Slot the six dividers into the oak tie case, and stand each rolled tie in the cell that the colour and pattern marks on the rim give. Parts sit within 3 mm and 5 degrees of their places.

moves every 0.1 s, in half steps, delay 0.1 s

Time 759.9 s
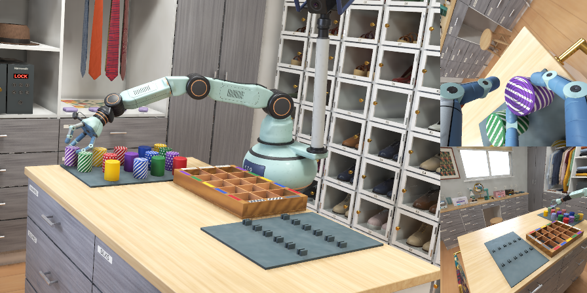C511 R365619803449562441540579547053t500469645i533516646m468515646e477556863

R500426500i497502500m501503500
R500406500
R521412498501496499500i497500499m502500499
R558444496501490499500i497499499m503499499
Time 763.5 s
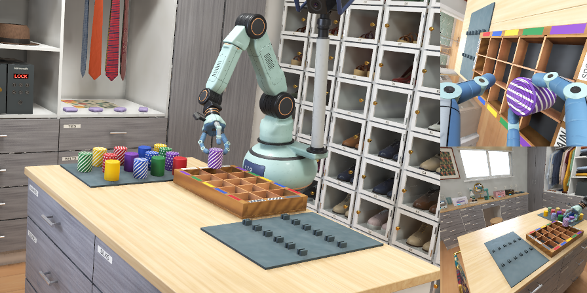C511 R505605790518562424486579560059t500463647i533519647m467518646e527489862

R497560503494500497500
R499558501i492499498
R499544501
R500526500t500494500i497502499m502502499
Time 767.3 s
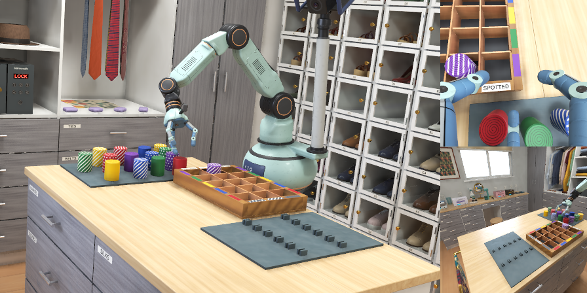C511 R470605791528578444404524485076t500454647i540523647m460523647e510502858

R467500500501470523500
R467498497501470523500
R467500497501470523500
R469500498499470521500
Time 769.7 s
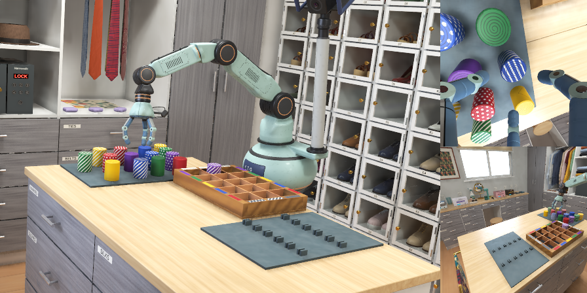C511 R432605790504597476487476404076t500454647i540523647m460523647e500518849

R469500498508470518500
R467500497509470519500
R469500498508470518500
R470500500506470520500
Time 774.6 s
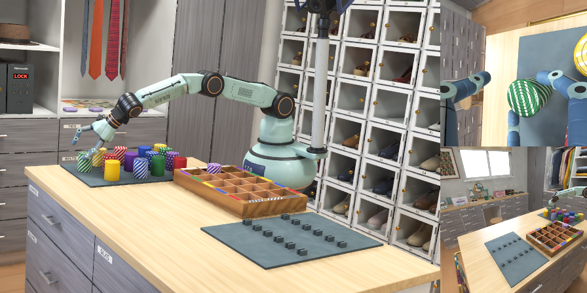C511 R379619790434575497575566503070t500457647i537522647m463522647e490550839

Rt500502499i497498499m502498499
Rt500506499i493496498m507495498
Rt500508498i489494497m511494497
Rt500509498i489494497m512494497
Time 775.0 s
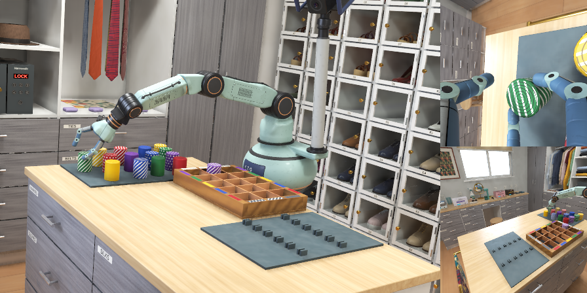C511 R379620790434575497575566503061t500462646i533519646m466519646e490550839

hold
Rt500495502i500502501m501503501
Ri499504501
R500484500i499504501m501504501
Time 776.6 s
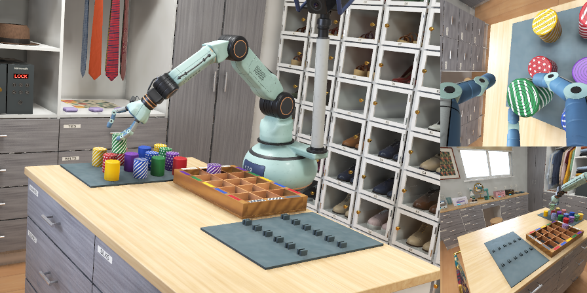C511 R414597786433574495574567506060t500463647i533519647m467519647e512511842

R606500489i495498499
R606500489501498499500m505499499
R603502489501498499500
R603502489501498499500
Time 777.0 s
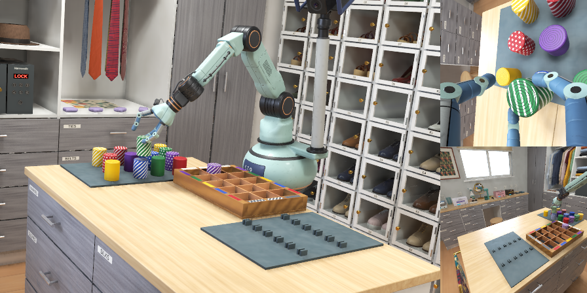C511 R437597784434574494574567507059t500463647i533519647m467519647e524501843

R606500489501498499500m505498499
R607500490500498500500i495499499
R606500489500498500500i494499499
R604500487501498499500m506499499
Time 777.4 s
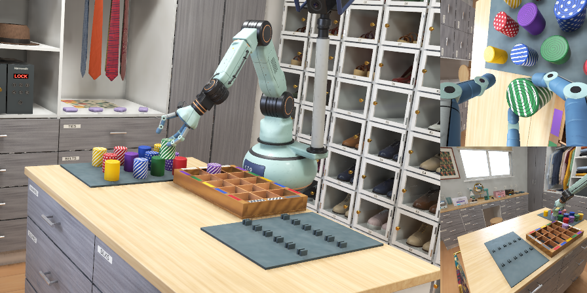C511 R461597781433574492574567508059t500463647i533518647m467518647e534495844

R604500487501498499500
R606500489501498499500
R603502489500498497500
R604502487500498497500
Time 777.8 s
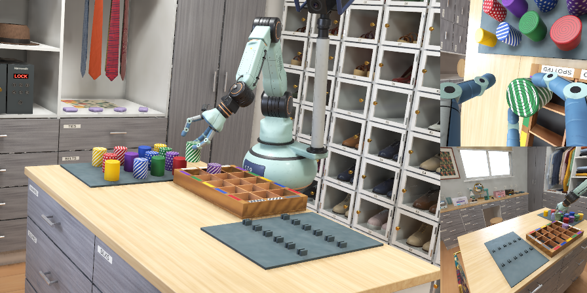C511 R484597779434574492574567510059t500463647i533518647m467518647e544491844

R606500489501498499500i494499499
R594506489500498500500m507499500
R573520491500498500500
R546532494i493499499m507499499
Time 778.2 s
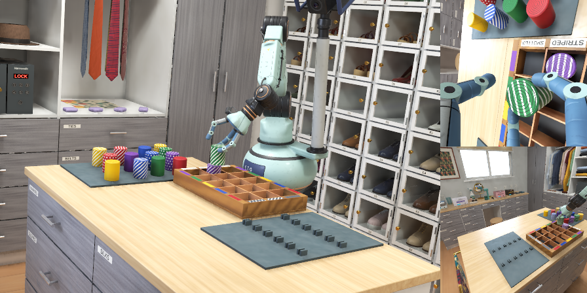C511 R506598776434574490574567511059t500463647i533518647m467518647e553490843

R520538496
R506530500
R500512500
Rm507499498
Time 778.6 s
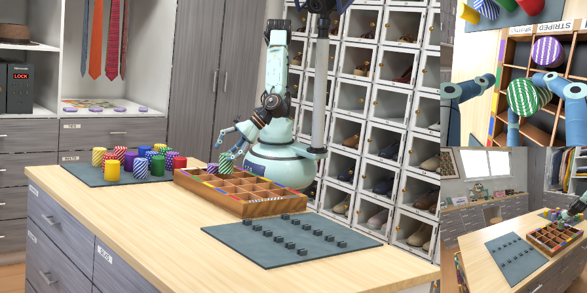C511 R513605775434574490574567511059t500463647i533518647m468518647e555493838

hold
R500500500i492499498
hold
R503514500
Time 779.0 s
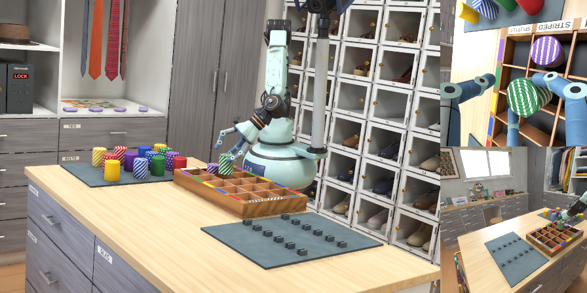C511 R513605775434575490574567511058t500463647i533519647m468518647e555493838

R506536500499500504500
R504550498499500507500
R503554497
R501546499
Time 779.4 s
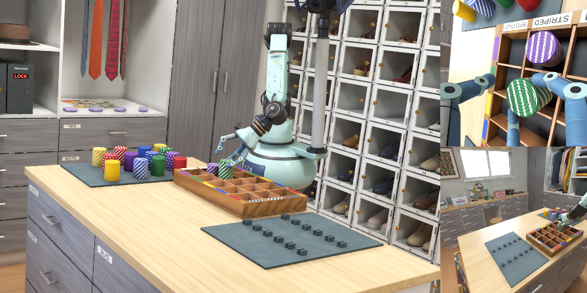C511 R513612775432573490572569511058t500463647i532518646m467519647e555497833

R499530501t500499500i493500499
R500516503t500491500i500504499m500504499
Ri502505499m498505499
R501500499i503505499m497505499
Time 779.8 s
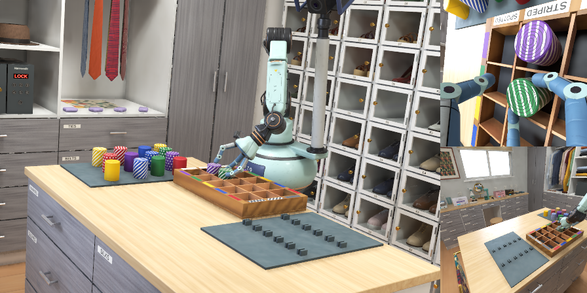C511 R513619775432572490572569511060t500461647i533519646m467519646e555501828

Rt500498500i503504500m497504500
Ri504502501m496501501
Ri504500501m496500501
hold
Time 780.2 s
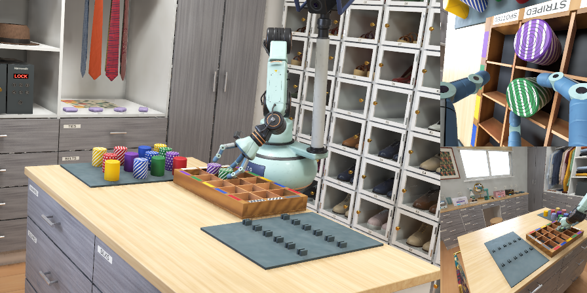C511 R514619775432573490572569511074t500455647i538524646m462523647e555501828

Ri502499500
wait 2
R500472500t500499500i501500500m499500500
R494444500
R467438500500498497500
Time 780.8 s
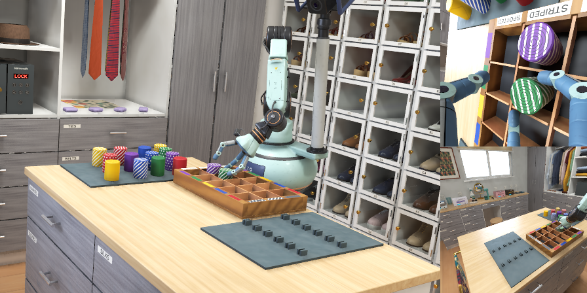C511 R513615775432573490572569511075t500454647i540523646m461523647e555499830

R436446495503496494500
R409468492502494491500
R394490492502494491500
R388498492502494491500
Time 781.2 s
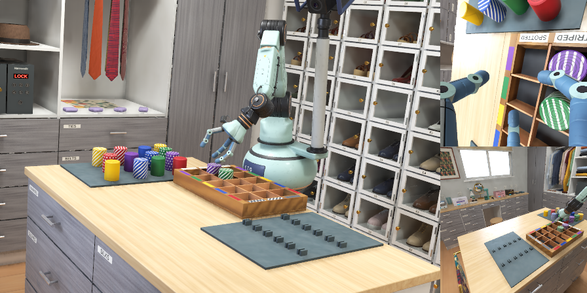C511 R498606774436576488575565514076t500454647i540523646m460523647e549494838

R389500493501494493500
R388500492501494493500
R389500493502494491500
R391498492502492491500
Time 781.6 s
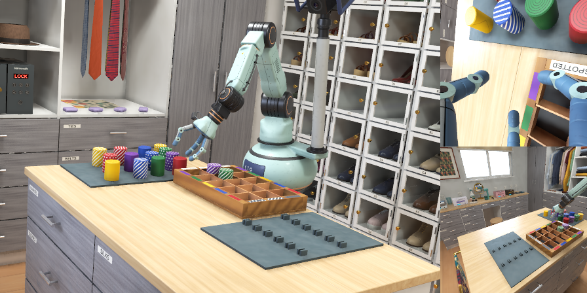C511 R473606772442580487578559519076t500454647i540523646m460523647e538497839

R391500492501492493500
R388500492501494493500
R388500492502494491500
R388500492502492491500
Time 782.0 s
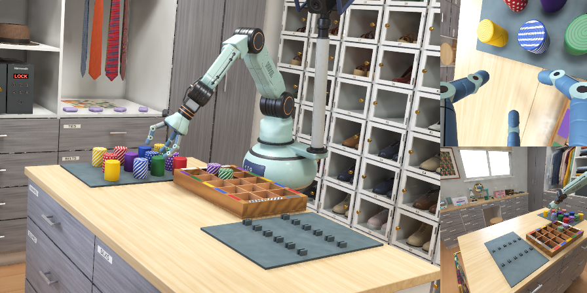C511 R449606771448584486581554523076t500454647i540523646m460523647e526504838

R391500492501492493500
R388500492501492493500
R389500493501492493500
R395506493501494493500
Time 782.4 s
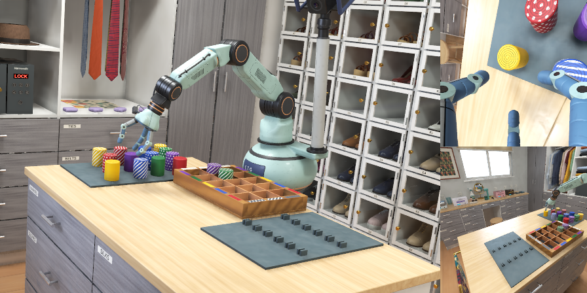C511 R425606769455588485583547529076t500454647i540523646m460523647e512517836

R408512491503496494500
R442524492500496497500
R473532497
R493520499
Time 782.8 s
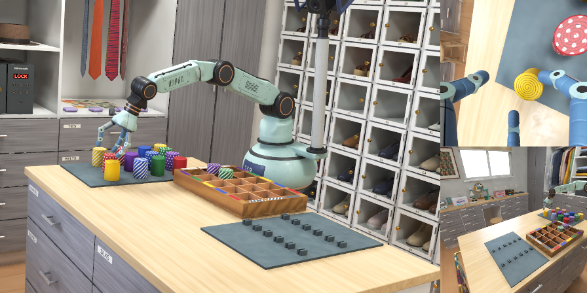C511 R409611768460590485585543532076t500454647i540523646m460523647e499538833

hold
hold
R500500500
R500504500
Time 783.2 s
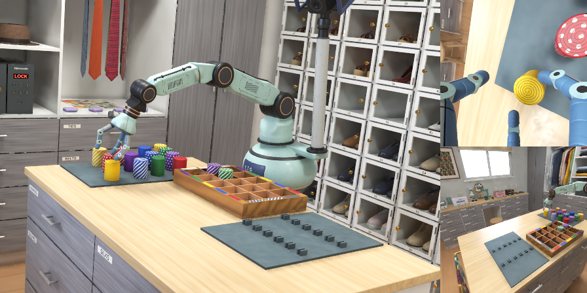C511 R408612768459590484584544532076t500454647i540523646m460523647e499539833

R500516500
R499530499
R497534500
R499532501t500505500i496498500m504497500
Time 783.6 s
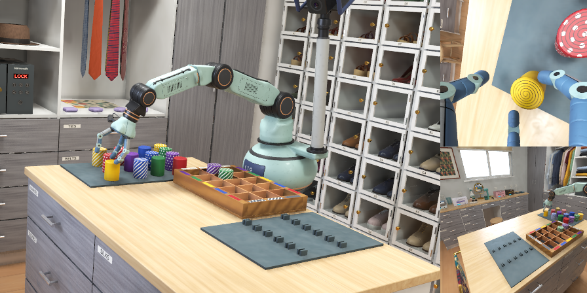C511 R408617768459590484584544532076t500454647i540523646m460523647e498541833

R500522500
Rt500505500i496498500m504497500
R500502500t500505500i496497500m504498500
Rt500505500i496497500m504498500
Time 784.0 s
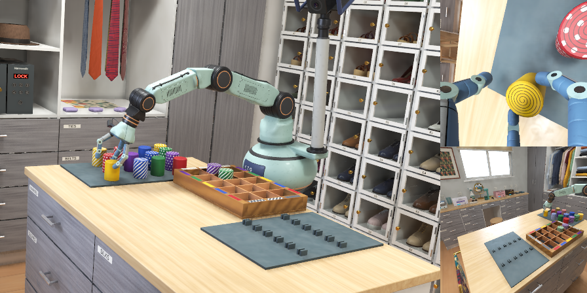C511 R408620768459590484584544532067t500459647i536521647m464520647e498543832

Rt500502500i498499500
Rt500506499i493496499m508496499
Rt500508498i489494497m511494497
Rt500501500i498499500m501500500
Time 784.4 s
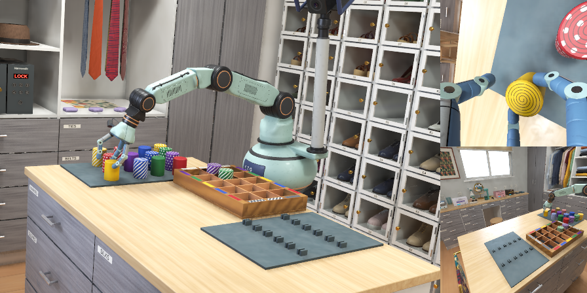C511 R408621768459590484584544532058t500464646i534518647m467518647e498543832

Rt500497501
Ri498502500
R500482500t500498500i497502500m502501500
R500456500
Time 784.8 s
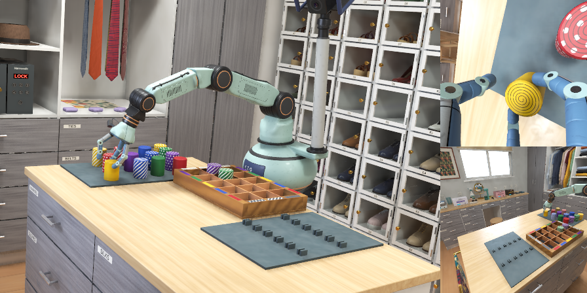C511 R408620768459590484584544532059t500464647i533518647m466519647e498543832

R500428500
R501410499m503500499
R523416499m504500499
R557444501501500499500i497499499
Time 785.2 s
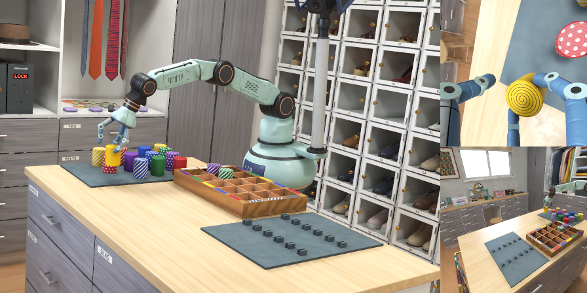C511 R408604768459590484584544532060t500463646i533520647m466519647e499537833

R585468502i496499499m504499499
R601488503m504499499
R603498503i496499499
R603500503i496498499
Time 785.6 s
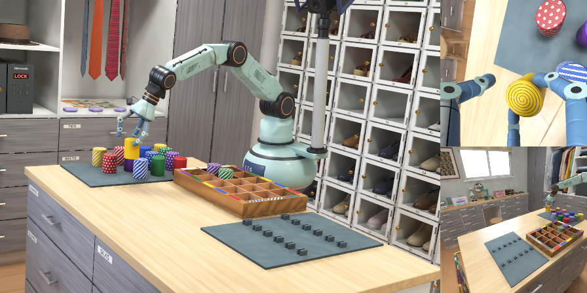C511 R427598768459590484584544532060t500463646i533520647m467519647e510518836

R603502503m505499499
R605500501i495498499m505498499
R605500501
R605500501501498499500
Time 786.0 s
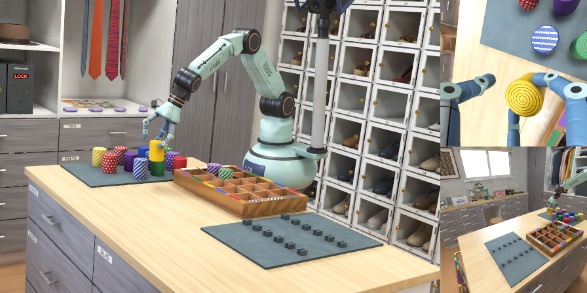C511 R450598768459590484584544532059t500463646i533518647m467519646e522505839

R603500503
R603500503i494499499m506498499
R605500501
R602500502
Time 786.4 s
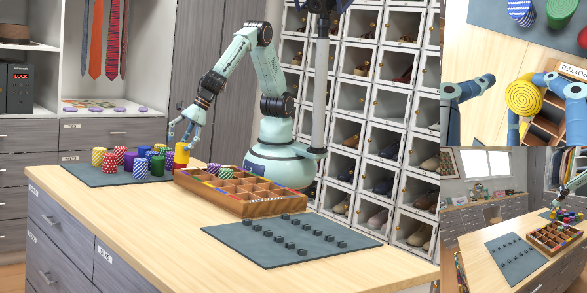C511 R474598769459590484584544533059t500463646i533518647m467519646e533496842

R602500502
R605500501
R603500503i493499499
R603500503
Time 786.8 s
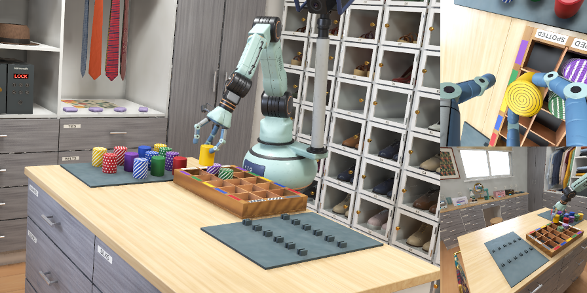C511 R496598769459590484584544533059t500463646i533518647m467518646e543491845

R605500501m507499499
R605500501
R603500503
R603500503
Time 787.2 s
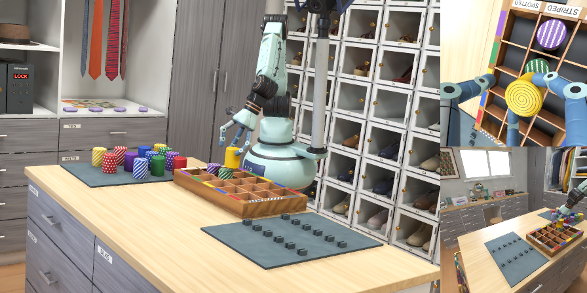C511 R520598770459590484584544533059t500463646i533518647m467518647e552488847

R592508501i493499499
R572520501
R545530501i492499499
R520538499
